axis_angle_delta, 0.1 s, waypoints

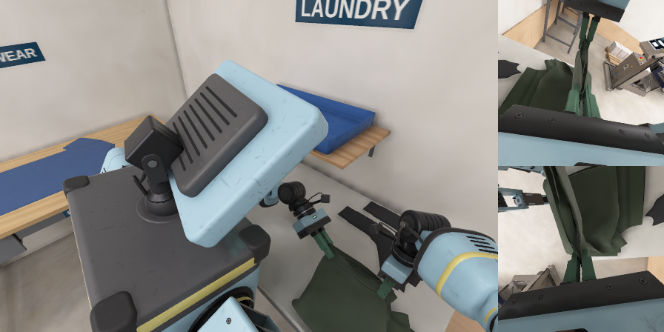R 388 -290 229, -24 0 -97, 97 3 -24, 5. L 377 -139 229, -10 -89 -45, -97 -2 26, 8. Base. Camera -38 -346 860, 46 66 -59, 79 -61 -6

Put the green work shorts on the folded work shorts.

right position: 6.8 0.4 -7.9; rotation: -0.05 1.00 0.03 9.3; gripper: 0.0
left position: 6.9 0.2 -8.0; rotation: -0.04 1.00 0.06 9.5; gripper: 0.5
base: 0.0 0.0 0.0
